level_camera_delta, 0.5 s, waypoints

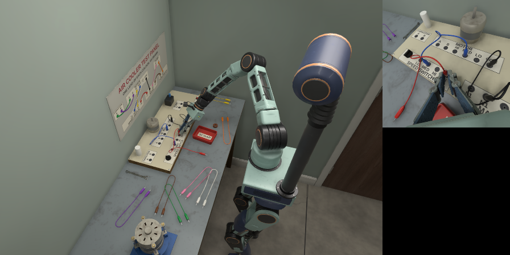R -83 1181 1114, -57 78 -26, -42 0 91, 11. Base. Camera 1245, -1 72 69, 100 2 0

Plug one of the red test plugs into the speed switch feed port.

R504517501500500499489 B500500500
